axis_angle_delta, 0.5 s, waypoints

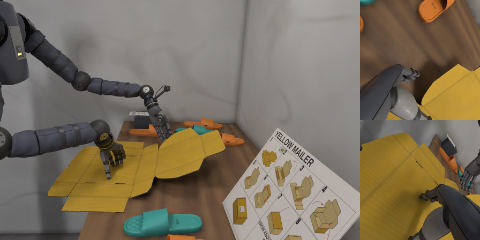R 433 -110 15, 17 -1 -99, 20 98 2, 96, tips 15 -11 123, 21 98 127, 5 103 126, -13 107 122, -28 104 102. L 674 86 105, 2 -94 -34, -52 -30 80, 96, tips 15 12 123, 21 -106 124, 4 -106 126, -13 -107 122, -28 -105 102. Base. Camera 437 -1201 529, 22 94 -28, 98 -22 4

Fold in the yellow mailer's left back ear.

right position: -0.2 -0.3 -0.9; rotation: -0.94 0.35 -0.04 1.4; gripper: 9.6; thumb: 0.2 0.3 0.1; index: 0.1 0.4 -0.1; middle: -0.1 0.4 0.0
left position: 0.1 0.0 -0.1; rotation: 0.35 0.87 0.34 0.2; thumb: 0.0 0.0 0.0; index: 0.1 0.0 0.0; middle: 0.0 0.0 0.0; ring: 0.0 0.0 0.0; little: 0.0 0.0 0.1
